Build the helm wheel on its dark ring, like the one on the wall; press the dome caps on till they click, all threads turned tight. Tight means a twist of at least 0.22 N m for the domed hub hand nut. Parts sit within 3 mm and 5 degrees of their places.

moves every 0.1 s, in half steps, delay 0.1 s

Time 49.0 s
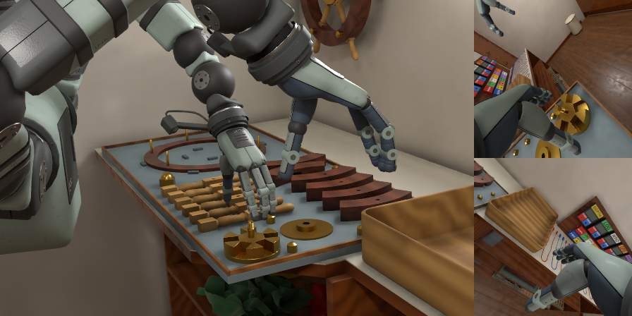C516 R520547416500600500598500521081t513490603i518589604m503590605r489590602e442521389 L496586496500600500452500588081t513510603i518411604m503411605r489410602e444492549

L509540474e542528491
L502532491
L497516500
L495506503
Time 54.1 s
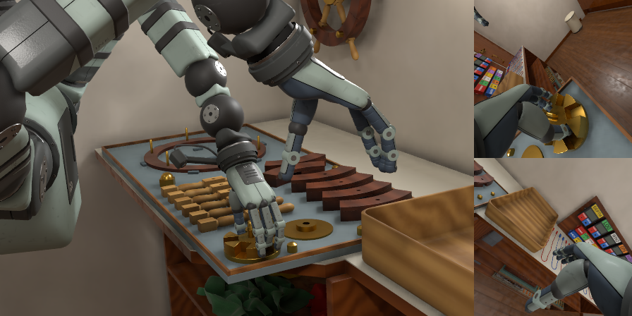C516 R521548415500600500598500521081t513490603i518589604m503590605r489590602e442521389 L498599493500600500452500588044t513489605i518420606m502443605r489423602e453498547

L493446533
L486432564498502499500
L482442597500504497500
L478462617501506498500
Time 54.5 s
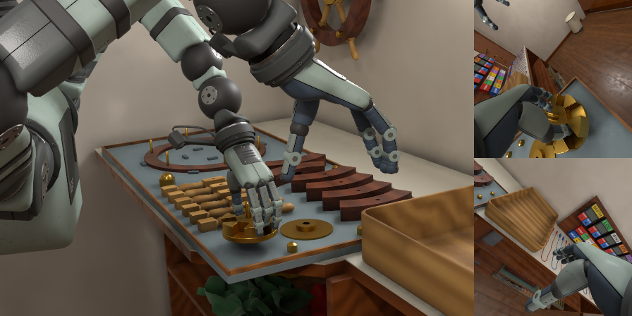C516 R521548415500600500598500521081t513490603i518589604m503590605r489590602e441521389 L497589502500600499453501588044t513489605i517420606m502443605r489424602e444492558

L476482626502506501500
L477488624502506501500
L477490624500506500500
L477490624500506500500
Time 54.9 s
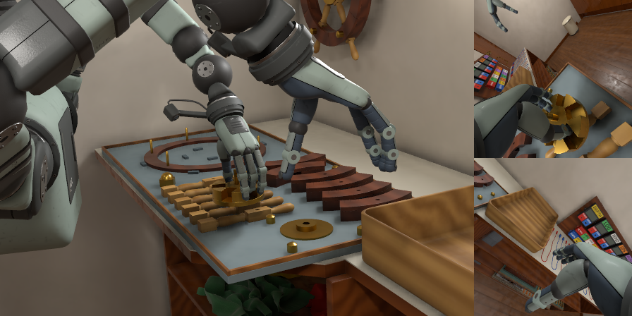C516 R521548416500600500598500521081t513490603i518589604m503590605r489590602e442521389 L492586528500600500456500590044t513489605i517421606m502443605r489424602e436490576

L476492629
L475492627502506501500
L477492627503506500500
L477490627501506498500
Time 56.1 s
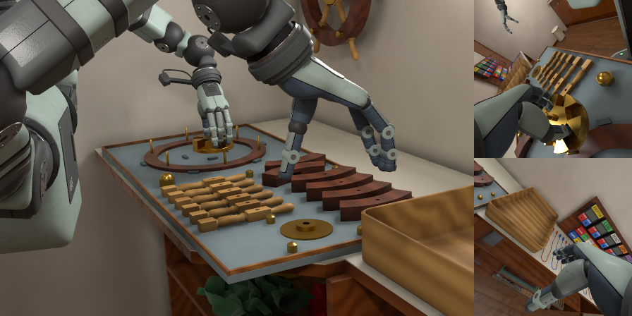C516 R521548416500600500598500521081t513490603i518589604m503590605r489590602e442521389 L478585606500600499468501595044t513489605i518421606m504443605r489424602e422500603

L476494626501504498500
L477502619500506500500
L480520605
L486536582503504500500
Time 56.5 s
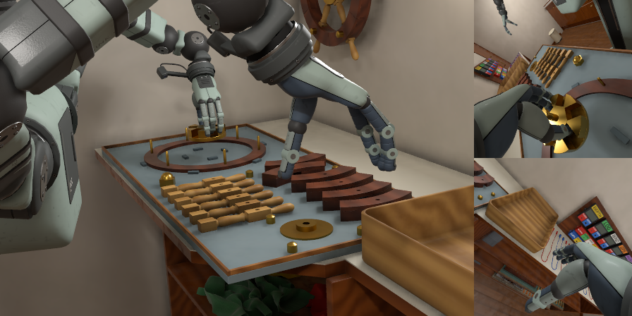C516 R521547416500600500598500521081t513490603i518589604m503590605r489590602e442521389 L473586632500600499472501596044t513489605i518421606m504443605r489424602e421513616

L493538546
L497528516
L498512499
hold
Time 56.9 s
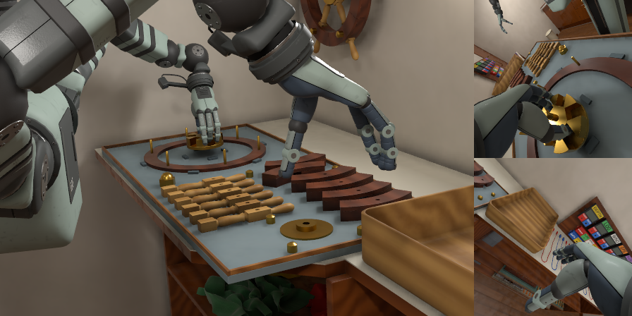C516 R521547416500600500598500521081t513490603i518589604m503590605r489590602e442521389 L472595642500600499473501596044t513489605i518421606m504443605r489424602e423520620

hold
hold
hold
hold
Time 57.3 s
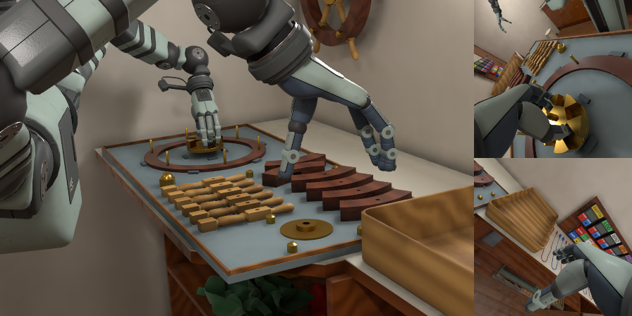C516 R521547416500600500598500521081t513490603i518589604m503590605r489590602e442521389 L472596642500600500473500596044t513489605i518421606m504443605r489424602e423520620

L499490494
L499490492
hold
hold
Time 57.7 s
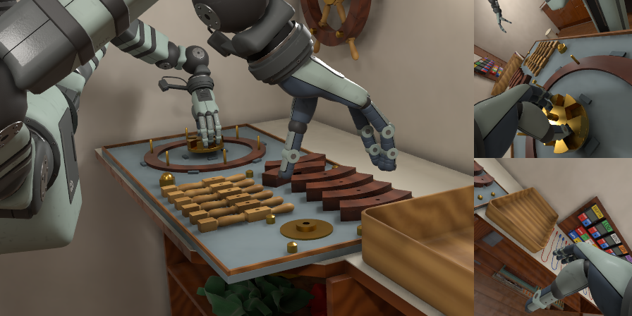C516 R521547416500600500598500521081t513490603i518589604m503590605r489590602e442521389 L472595641500600500473500596044t513489605i518421606m504443606r489424602e423520619

hold
L497492497
L497496495500500503500
L495500493500502503500
L497502495500502503500
L497502497
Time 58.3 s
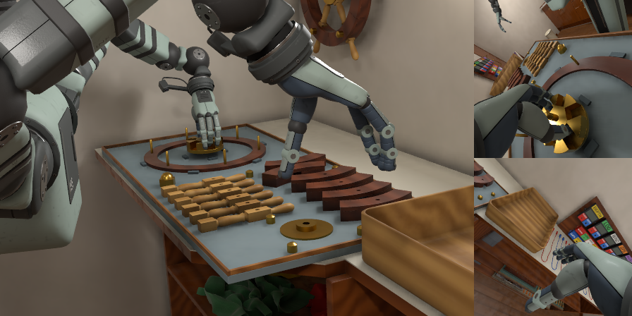C516 R521547416500600500598500521081t513490603i518589604m503590605r489590602e442521389 L472597641499600499474500596044t513489605i518421606m504443606r489424602e424520619

L497504497
L497504497
L498502496
L500502497
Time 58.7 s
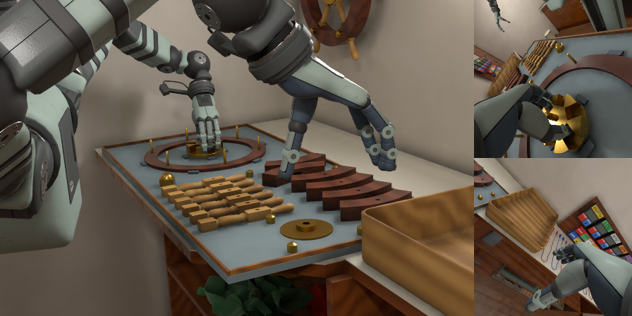C516 R521547416500600500598500521081t513490603i518589604m503590605r489590602e442521389 L471599641498600499474500596044t513489605i518421606m504443606r489424602e425521620

L498500496
hold
hold
L497498497t501461487i498522499m500511496r502507500
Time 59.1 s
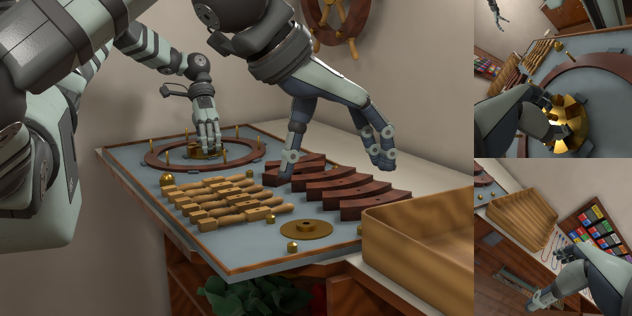C516 R521547416500600500598500521081t513490603i518589604m503590605r489590602e442521389 L472600640498600499474500597044t513489605i518421606m504443605r489424602e425521620

L497504497t500481497i499510501m500505499r501503500
L498502499t500501500i500499500m501500500r500499500
Lm500499500
L498500499i500499500r500499500
L498496499t500499500m500499500r500499500
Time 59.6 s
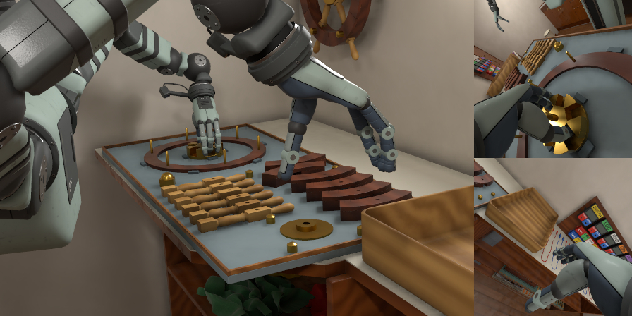C516 R521548416500600500598500521081t513490603i518589604m503590605r489590602e442521389 L472600640498600499474500597049t513492605i518419606m504442606r489423602e425522620

L498486499t500501500i500498501m500498500r500498500
L496474499t500504499i500495499m500494499r500495500
L496468499t500509499i499493499m500487500r500492500
L498468499t500510500m500482500r501490500
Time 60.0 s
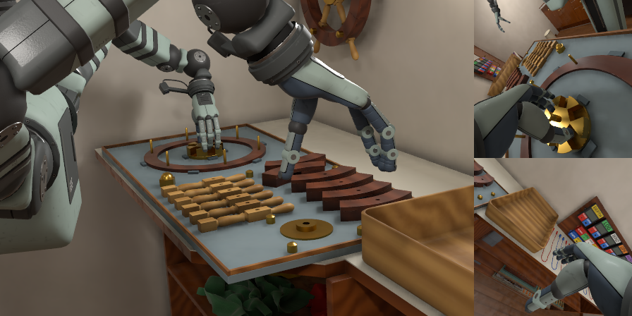C516 R521547416500600500598500521081t513490603i518589604m503590605r489590602e442521389 L471596640498600500474500597058t513495604i518415605m504436605r489418602e424520619

L498480499t500509500m500482500r501492500
Lt500508500m500485500
Lt500508499i500499500m500487500
L498498499t500507499
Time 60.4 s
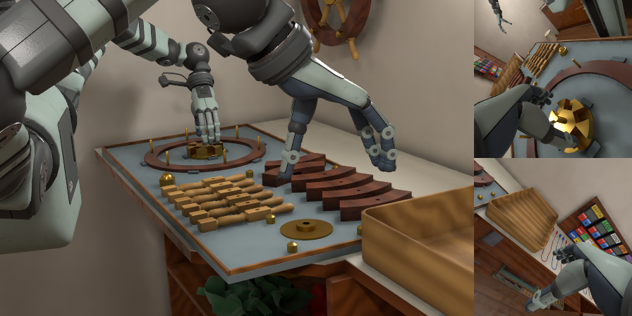C516 R521547416500600500598500521081t513490603i518589604m503590605r489590602e442521389 L472593640498600500474500597081t513507604i518411604m504415606r490410602e423519619

Lt500504499
hold
L497500500
hold
hold
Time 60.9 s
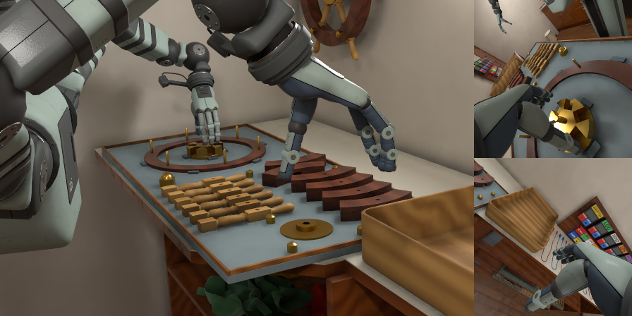C516 R521547416500600500598500521081t513490603i518589604m503590605r489590602e442521389 L472593640498600500474500597081t513511603i518411604m504411606r490410602e423519619

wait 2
Li501500500r500507501
Li502500500r500532497
Lm501499499r501553476
Lr502548460
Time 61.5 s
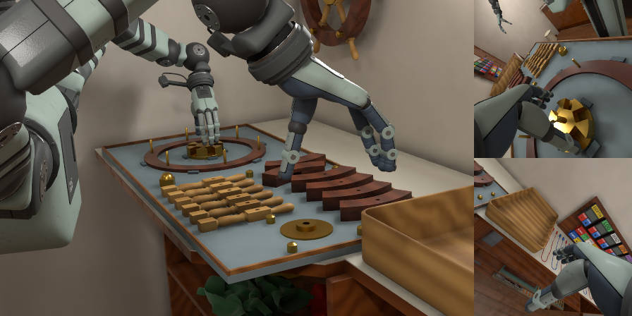C516 R521547416500600500598500521081t513490603i518589604m503590605r489590602e442521389 L472593640498600500474500597081t513511603i519412605m504411606r490441599e423519619

Lr502525458
Lm501500500r501506474
Lr500499490
Lr500500496
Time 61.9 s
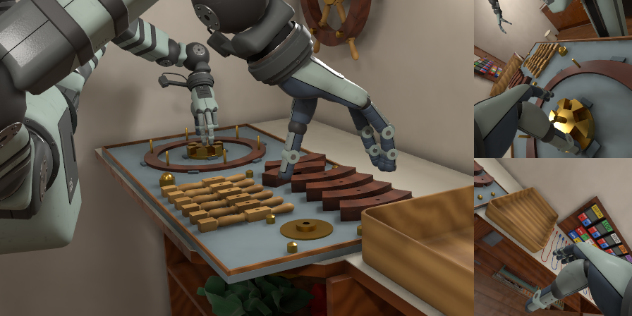C516 R521547416500600500598500521081t513490603i518589604m503590605r489590602e442521389 L472593640498600500474500597081t513511603i519412605m505410605r492466557e423519619

L498496499t500494501i501502500m500502500
L498482499t500490501i501505500m500506500
L499468494t500488501i500508500m500509500
L505462465500498500500t500488500i500508499m500511500
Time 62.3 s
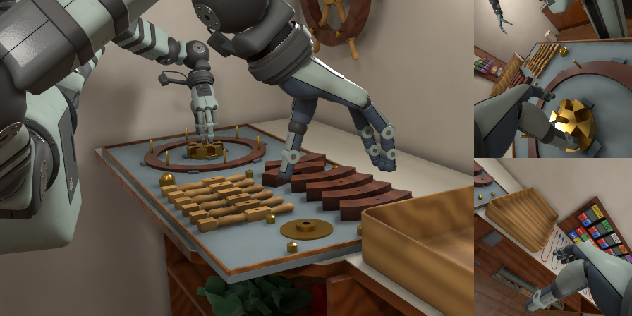C516 R521547416500600500598500521081t513490603i518589604m503590605r489590602e442521389 L472590640498600500474500597072t513502604i520419607m505416605r492466555e422518618

L512464432t500489500m500511500
L521478400501496498500t500488500i500506499m500511500
L526494381t500488500i500507500m500511500
L527504374498496499500t500488500i500510500m500511500e518448444
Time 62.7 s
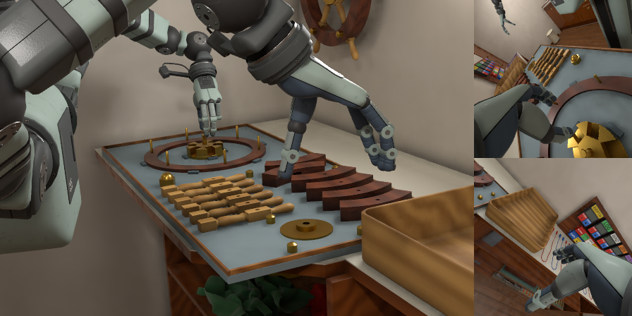C516 R521547416500600500598500521081t513490603i518589604m503590605r489590602e442521389 L476586622499600500471500596047t513488604i520428605m505429605r492466555e424505608

L529506375498496499500t500496500i500511500m500512500e514458449
L526508378500496500500t500497500i500511500m500507500
L526508378500496500500t500498500i500505500m500505500
L527506377498496499500i500505500m500503500
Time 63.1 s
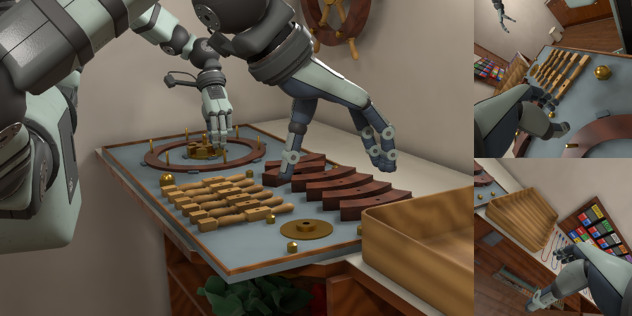C516 R521547416500600500598500521081t513490603i518589604m503590605r489590602e442521389 L482588596499600500469500595030t513482604i520440605m505440605r492466555e428497597

L527506374498496499500t500501500i500501500m500501500
L526506376498494499500t500492498i500506499m500505499r500500499
L527508377t500499500i500501500m500501500r500500501
L526506378500496497500t500496500i500502500m500502500r500499500
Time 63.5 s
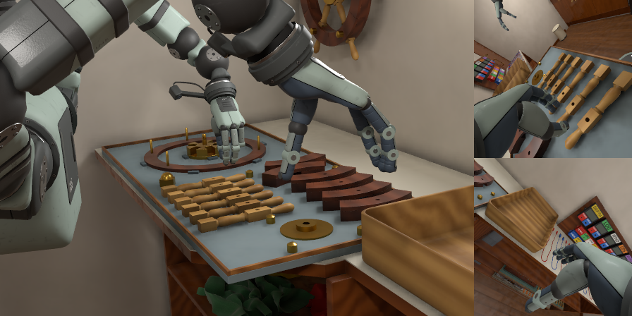C516 R521548416500600500598500521081t513490603i518589604m503590605r489590602e442521389 L489589570499600500465500594022t513478604i520444605m505443605r492466555e433494587

L527506377500496497500t500501501i500498501m500499501r500500501
L527506377498496499500i500499500
L526508378498496499500m500499500
L523510389498496499500
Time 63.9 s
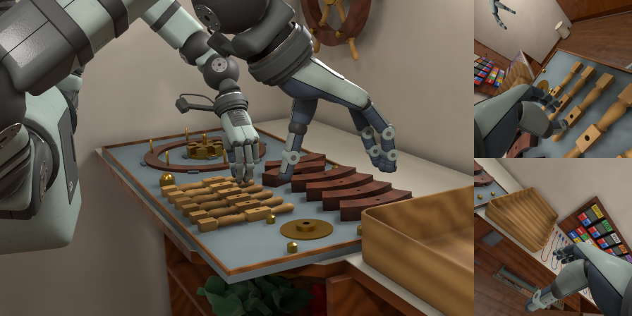C516 R521548415500600500598500521081t513490603i518589604m503590605r489590602e442521389 L495591544500600500463500593024t513479605i520442605m505442606r492466556e441493575

L521512403498496499500
L514518436
L506522468
L501514490
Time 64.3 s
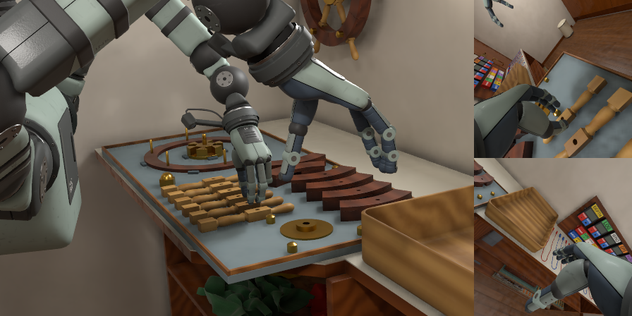C516 R521548415500600500598500521081t513490603i518589604m503590605r489590602e442521389 L498594529500600500461500592024t513479605i520442605m505442605r492466556e448495567

hold
L497500503
hold
hold
hold
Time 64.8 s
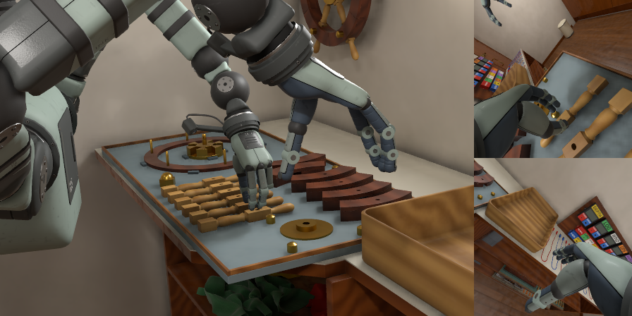C516 R521548415500600500598500521081t513490603i518589604m503590605r489590602e442521389 L499595528500600499461501592024t513479605i520442605m505442605r492466556e448495566

L499500504
L498500506
hold
hold
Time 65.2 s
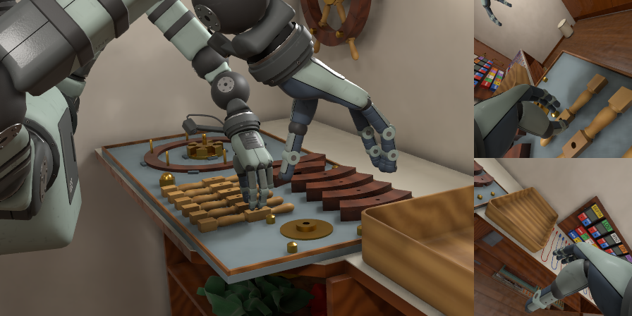C516 R521548415500600500598500521081t513490603i518589604m503590605r489590602e442521389 L499595529500600499461501592024t513479605i520442605m505442605r492466556e448495567

hold
L499504502501498498500
L499508502
L497516500
L497520500
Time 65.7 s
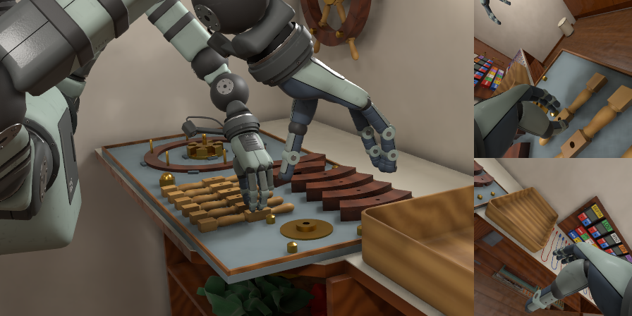C516 R521548415500600500598500521081t513490603i518589604m503590605r489590602e442521389 L499597529501600500460500592024t513479605i520442605m505442605r492466556e449496566

L499518502
L499512502
hold
hold
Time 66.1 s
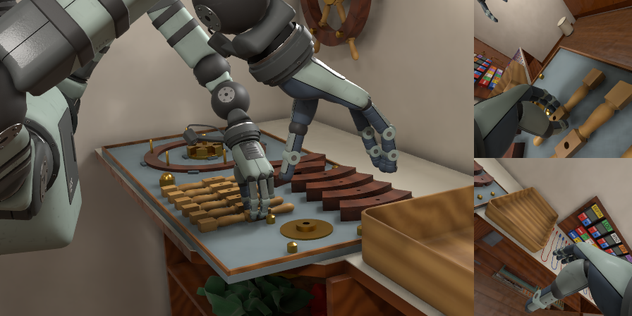C516 R521548415500600500598500521081t513490603i518589604m503590605r489590602e442521389 L499600529501600500460500592024t513479605i520442605m505442605r492466556e451497566

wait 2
Lt500498500i500501500m500502500
Lt500495500i500504500m500505500
Lt500495500
Lt500495500i500505500m500505500
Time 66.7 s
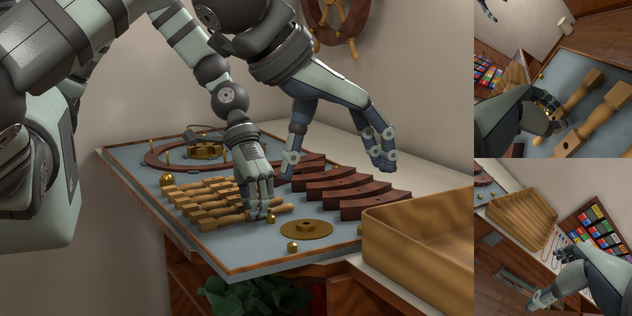C516 R521548415500600500598500521081t513490603i518589604m503590605r489590602e442521389 L499600529501600500460500592019t513476605i520444605m505445605r492466556e451497566

Lt500495500i500505500m500505500
Lt499500500i500505500m500500499
Lt500493498i500502499m500502499r500500499
Lt501486495i499504498m500505497r500500497
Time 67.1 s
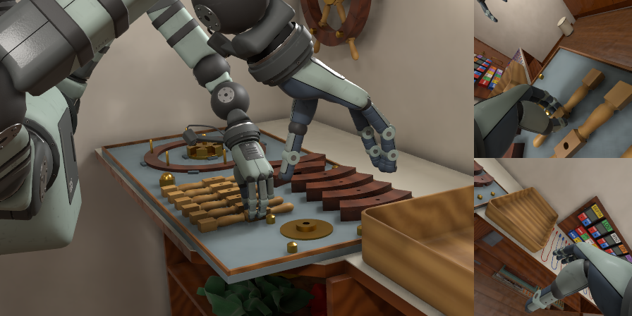C516 R521548415500600500598500521081t513490603i518589604m503590605r489590602e442521389 L499600529501600500460500592016t513476605i520448606m505447605r492466556e451497566

Lt502480493i499506497m500508497
L497496503t502483494
L497492503i499509497m499509496r500500498
L499480502r500500498
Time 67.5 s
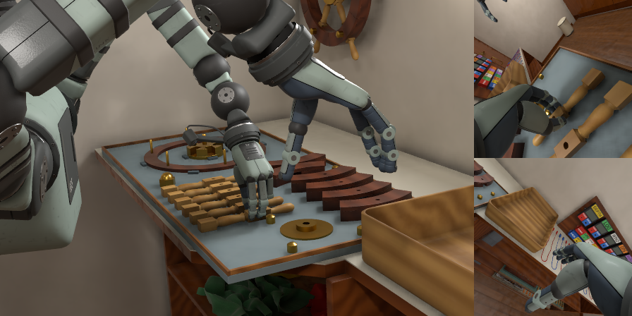C516 R521548415500600500598500521081t513490603i518589604m503590605r489590602e442521389 L499600529501600500460500592013t513473604i520447605m506447605r492466553e451497566

L497464503r500500498
L495440512500506497500
L493426528500514497500m500509497r500500498
L486440564501534493500
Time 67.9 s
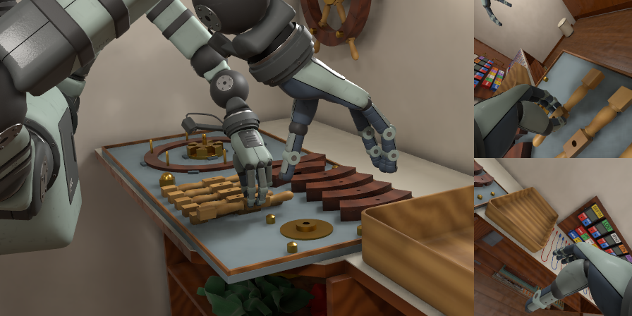C516 R521548415500600500598500521081t513490603i518589604m503590605r489590602e442521389 L498591530502600500463501593013t513473604i520447605m505447605r492466551e443492568

L478466599502552488500
L475486617502562486500r500499498
L477494621504564485500
L475496617506564487500
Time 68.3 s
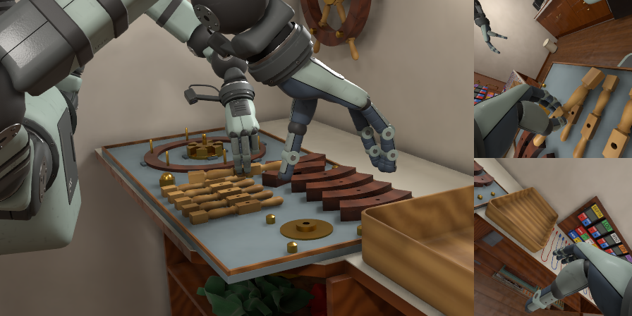C516 R521547416500600500598500521081t513490603i518589604m503590605r489590602e442521389 L495584550510599499499501600013t513473604i520447605m506447605r492466549e439493580

L473496616507564485500
L475496617510564485500r500499499
L475496617513562485500
L475496617513562485500
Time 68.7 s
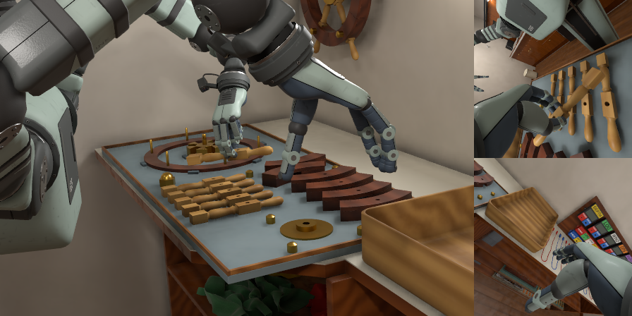C516 R521548416500600500598500521081t513490603i518589604m503590605r489590602e442521389 L490583575521598498544493590013t513473604i520447605m506447605r492465548e440495583

L475496617514562486500
L475496617517562486500
L476498616518560484500
L478504604518556484500e550520469
